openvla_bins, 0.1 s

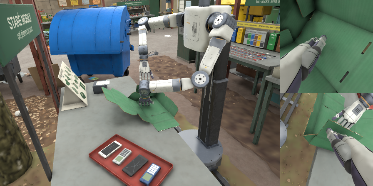R 55 -117 1473, 4 74 67, 7 66 -75, 27, tips 55 104 74, 26 142 100, 5 151 105, -18 145 98, -40 121 88. L 53 131 1266, 4 97 24, -3 24 -97, 30, tips 55 -104 74, 26 -143 97, 5 -154 101, -18 -144 97, -39 -121 88. Base. Camera 1499, -6 -89 -45

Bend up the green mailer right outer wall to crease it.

128 130 125 128 126 127 74 128 128 128 128 128 128 128 128 127 128 128 128 128 128 128 128 128 128 128 128 128 39 128 128 128 128 128 128 127 129 128 128 128 128 128 128 128 128 128 128
